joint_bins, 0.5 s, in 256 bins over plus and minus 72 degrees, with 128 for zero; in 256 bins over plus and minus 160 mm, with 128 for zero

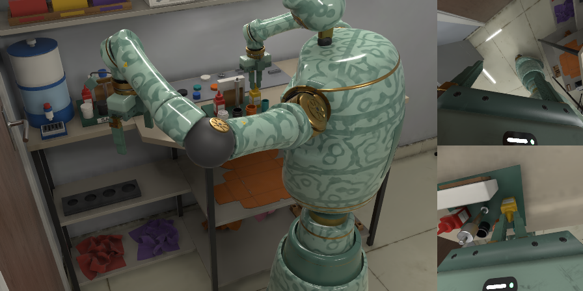R joints 102 75 -99 128 121 -105 -51, 370 -326 119, -1 -2 -100, -68 -74 2, 16. L joints 144 70 -113 101 162 -139 84, 411 412 324, 0 0 -100, 0 -100 0, 110. Torso joints 325. Base. Camera -135 1150 889, 34 -76 -56, -92 -39 -3

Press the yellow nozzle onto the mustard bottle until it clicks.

133 128 130 129 135 122 131 37 129 129 128 129 128 127 128 255 128 128 128 128
